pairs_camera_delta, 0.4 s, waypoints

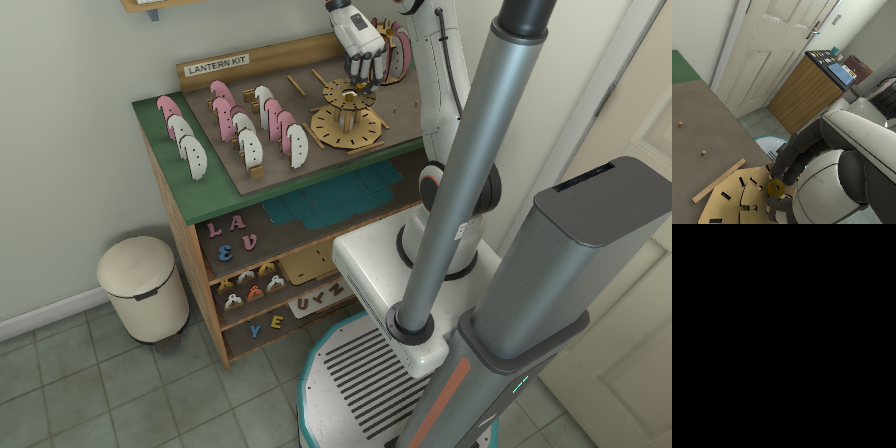R 67 -378 1244, -7 65 76, 73 55 -41, 25, tips 21 43 177, 34 90 178, 9 90 178, -14 57 94, -31 55 84. Base. Camera 1699, 7 -65 -75

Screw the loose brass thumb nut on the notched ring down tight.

rotation rx=+2.7 ry=-26.9 rz=-31.2 grip=-1 thumb thumb_x=-1 thumb_y=+0 thumb_z=+0 index index_x=+0 index_y=+0 index_z=+0 middle middle_x=+0 middle_y=+0 middle_z=+0 ring ring_x=+0 ring_y=+0 ring_z=+0 little little_x=+1 little_y=+0 little_z=+1 | base forward=+0 left=+0 turn_left=+0.0
